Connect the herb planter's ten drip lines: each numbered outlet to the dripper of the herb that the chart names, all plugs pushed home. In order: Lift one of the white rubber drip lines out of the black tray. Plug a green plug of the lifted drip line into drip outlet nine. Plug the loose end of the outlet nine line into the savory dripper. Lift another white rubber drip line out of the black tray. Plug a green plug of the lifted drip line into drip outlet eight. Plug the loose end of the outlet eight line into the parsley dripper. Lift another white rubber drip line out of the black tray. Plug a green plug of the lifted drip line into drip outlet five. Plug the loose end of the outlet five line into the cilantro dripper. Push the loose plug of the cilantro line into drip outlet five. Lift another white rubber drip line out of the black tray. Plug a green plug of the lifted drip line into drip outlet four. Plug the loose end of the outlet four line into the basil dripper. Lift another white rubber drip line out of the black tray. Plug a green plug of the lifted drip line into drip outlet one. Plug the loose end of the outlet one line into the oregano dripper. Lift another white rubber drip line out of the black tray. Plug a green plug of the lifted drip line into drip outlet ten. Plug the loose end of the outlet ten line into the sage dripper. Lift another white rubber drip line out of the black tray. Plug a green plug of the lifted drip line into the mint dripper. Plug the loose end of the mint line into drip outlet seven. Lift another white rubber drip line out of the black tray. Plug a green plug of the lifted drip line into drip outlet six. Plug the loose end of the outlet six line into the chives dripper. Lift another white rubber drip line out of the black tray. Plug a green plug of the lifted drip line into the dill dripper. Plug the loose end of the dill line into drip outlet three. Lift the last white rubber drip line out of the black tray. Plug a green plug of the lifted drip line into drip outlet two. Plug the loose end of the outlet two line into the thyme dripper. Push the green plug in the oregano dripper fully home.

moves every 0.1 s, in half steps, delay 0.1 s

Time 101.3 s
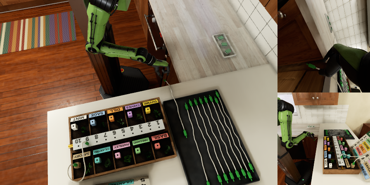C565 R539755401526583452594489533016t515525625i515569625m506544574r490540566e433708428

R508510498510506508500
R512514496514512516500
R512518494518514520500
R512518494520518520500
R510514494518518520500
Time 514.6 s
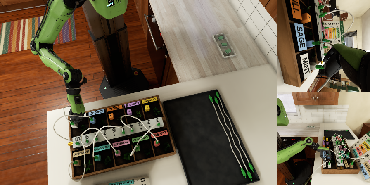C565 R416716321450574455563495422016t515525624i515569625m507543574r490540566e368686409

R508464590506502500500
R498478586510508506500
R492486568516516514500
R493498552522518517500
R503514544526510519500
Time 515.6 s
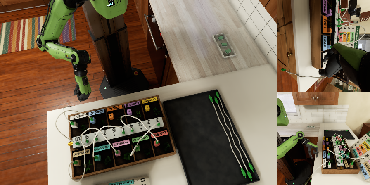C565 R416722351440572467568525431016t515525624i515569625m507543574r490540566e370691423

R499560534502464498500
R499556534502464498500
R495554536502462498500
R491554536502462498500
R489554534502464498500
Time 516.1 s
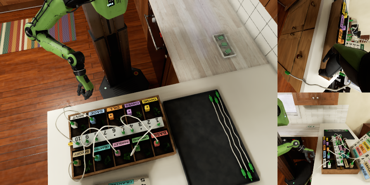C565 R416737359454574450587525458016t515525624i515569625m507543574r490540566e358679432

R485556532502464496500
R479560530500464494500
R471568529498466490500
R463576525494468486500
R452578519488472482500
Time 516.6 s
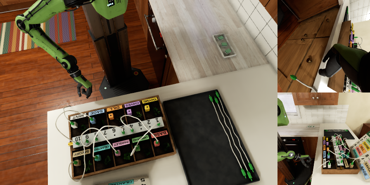C565 R410755366477574437597519487016t515525624i515569625m507543574r490540566e353672438

R446572513484478478500
R442562513479484474500
R440552515475488475500
R442542519473492477500
R451534523474498481500
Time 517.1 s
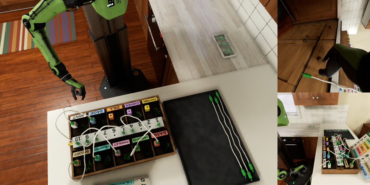C565 R396770370501562422600497500016t515525624i515569625m507543574r490540566e358679445

R466530517480504486500
R484530504490508494500
R498524494498510498500
hold
hold
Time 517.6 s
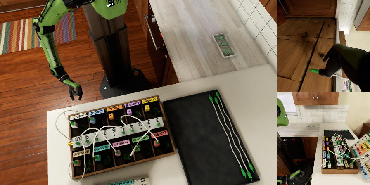C565 R391776371502555416599490496016t515525624i515569625m507543574r490540566e365687446

hold
hold
hold
R500500500
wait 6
R478502512506500502500
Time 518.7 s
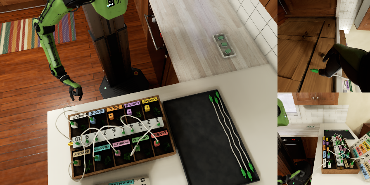C565 R391776371501555417599491495016t515525624i515569625m507543574r490540566e365687446

R455504527512500506500
R439504535518500508500
R437504535520502508500
R439502533518502508500
R447500529516502506500
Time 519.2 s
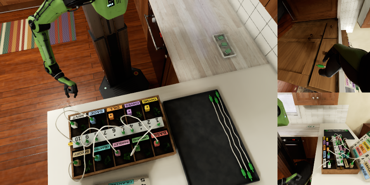C565 R378778379498566425600496494016t515525624i515569625m507543574r490540566e358679446

R459498523512502506500
R468498519510502504500
R482498510
hold
hold
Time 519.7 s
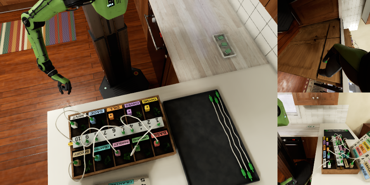C565 R369777384495572431600500493016t515525624i515569625m507543574r490540566e356675445

hold
B500500504
B500500518
B500500537
R502498498500500502500 B500500552
R504498498 B500500558
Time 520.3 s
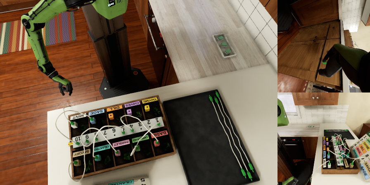C565 R375778378500572431600500500016t515525624i515569625m507543574r490540566e358675436

B500500554
R500500500 B500500542
B500500524
R498500502
hold
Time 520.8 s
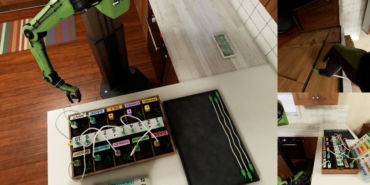C565 R390778367510572432599501515016t515525624i515569625m507543574r490540566e363675424

R498500502
hold
hold
R502502498
R502508484500506502500
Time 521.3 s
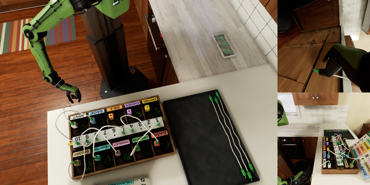C565 R390778367510572432599501514016t515525624i515569625m507543574r490540566e363675424

R503516470500510504500
R505520466498512506500
R505522468496512504500
R503522474494510502500
R502520480494508502500
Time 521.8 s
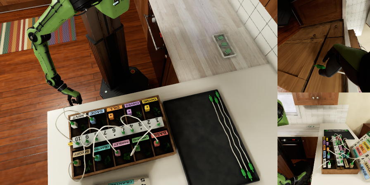C565 R390783359501571429600504505016t515525624i515569625m507543574r490540566e368682423

R502512490
R500504496500502502500
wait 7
R502500500
hold
hold
hold
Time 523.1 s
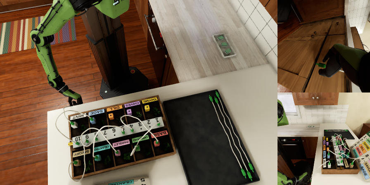C565 R390784358498570429600505503016t515525624i515569625m507543574r490540566e369683423

R500500498t500504500i500496500
R500500496
R500498496t500504500i500496500
R500498498500500500500t500504500i500495500
Rt500504500
Ri501495500
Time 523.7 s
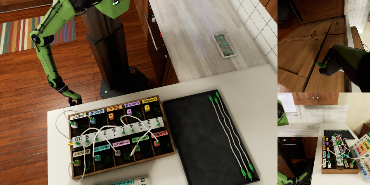C565 R390784357498570429600505503007t515531624i515563625m507543574r490540566e369683423

R502500500t500504500i501495500
Rt500504500i501495500
Rt500504500i500495500
R500496502500498500500t500502499i500497499
R498476506502492496500t501509497i502491496m500500498r500501498
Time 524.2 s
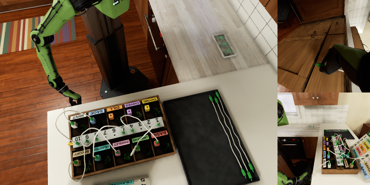C565 R390784357499570428600505503002t515534625i516559626m507543574r490540566e369683423

R500454514506484492500t502515494i503485493m500500497r500500497
R523440523510476488500t502518493i503483493
R551436531510474486500m500500497r500500497
R575442532510476486500t501517494m500500497r500500497
R587450530508482486500m500500497
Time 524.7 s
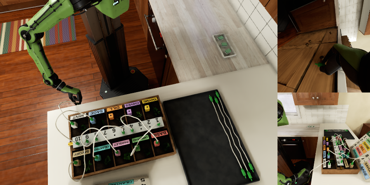C565 R400770363519574435597494522000t515536623i516558625m507543570r490540562e360670419

R595454526504486486500m500500497r500500497
R594454520502488486500
R594452516502488488500m500500497r500501497
R592450512500490490500
R594446506500492490500m500500497r500501498
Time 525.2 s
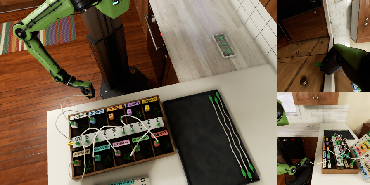C565 R426758368534572440593483532000t515535624i516558625m507543566r490541558e358666417

R592444502500492490500
R590440500498494490500
R588436498498494490500t502516494m500501499r499501499
R584434494498494492500
R582430492498496492500
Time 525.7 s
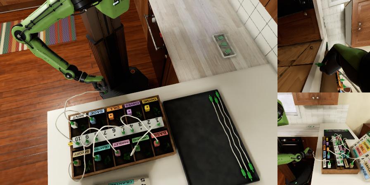C565 R450742368543568441590476537001t515535623i516558625m507544563r490542556e359665411

R580428490496498492500
R578426486496500492500
R572424482496504492500
R567422476494510490500
R563422467494516488500
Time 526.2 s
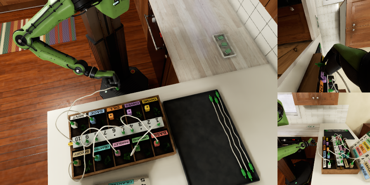C565 R469722363545563437589472536001t515536623i516558625m507544563r489542556e363668405

R557424457494522488500
R547436441494528488500
R534448427494534490500
R520464418496538496500
R510478414498538500500
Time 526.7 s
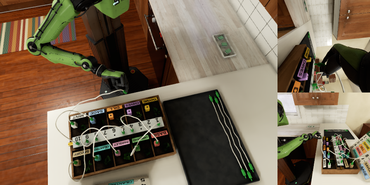C565 R479706346531556424593466513001t516536623i516558625m507544563r489542556e373683404

R498492410500538504500
R490500408502538508500
R482504410502536512500
R476506415504536514500
R470506421506536516500
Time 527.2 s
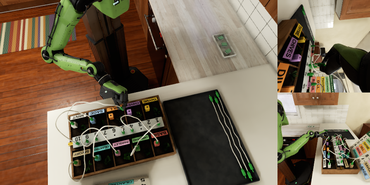C565 R474705322501560420594473481001t516536623i516558625m507544563r489542556e387693398

R466506423508534516500
R462508427510534514500
R460508429512534514500
R457512435512532514500
R455518439514530514500
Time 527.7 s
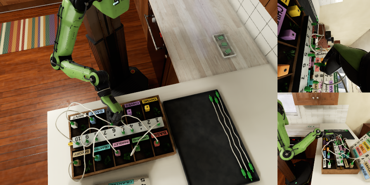C565 R463708304469565431586488451001t516536623i516558625m507544563r489542556e398695389

R459530449514526512500
R467538461512518508500
R477538477508510504500
R490530488504504502500
R498516498
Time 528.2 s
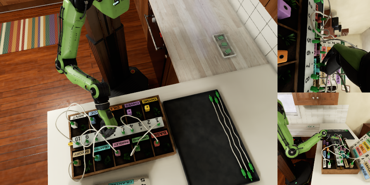C565 R455717296456569443578499438001t516536623i516558625m507544563r489542556e403696385

R500506500500500500500
hold
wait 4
R500502500
R500504498
R500506498
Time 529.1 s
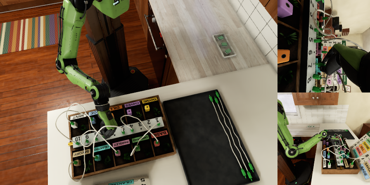C565 R455718296456569443579499438001t516536623i516558625m507544563r489542556e403696386

R500506498
R500508500502500500500
R502508502
R502506504
R502504504500498498500
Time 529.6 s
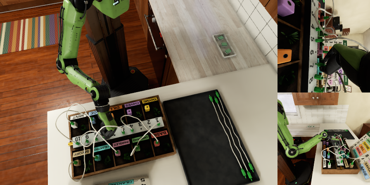C565 R455720296456570443579499438001t515536623i516558625m507544563r489542556e404697386

R502506506500500496500
R502506504504506494500
R502504502506512492500
R502504500508514492500t503515495i503482493m500501499r500501500
R502504500506510494500
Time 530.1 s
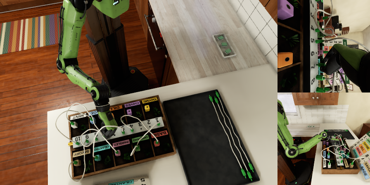C565 R455721296457573447575496434000t515536623i516558625m507544563r489543556e405697386

R500504500
hold
hold
hold
hold
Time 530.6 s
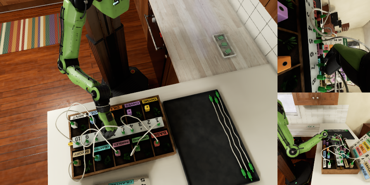C565 R455721296457575449573496432001t515535624i516558625m507545562r489543556e405697385

hold
R498506502t504524490i505475488m500500501
R496508502t504527488i505472486
R496510502
R498514502i506471485
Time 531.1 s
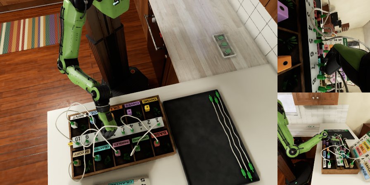C565 R455721296457575449573496432000t515536623i516558625m507545563r489543556e405697386

R496518500
R496518502
R496518502
hold
hold
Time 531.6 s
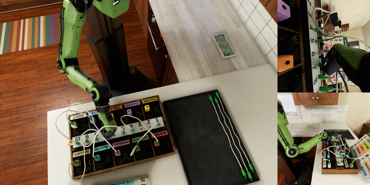C565 R455722297458575449574495433000t514537623i516558625m507545563r489543556e404697386

R496514500504502502500
hold
hold
hold
R496514502
R498516502
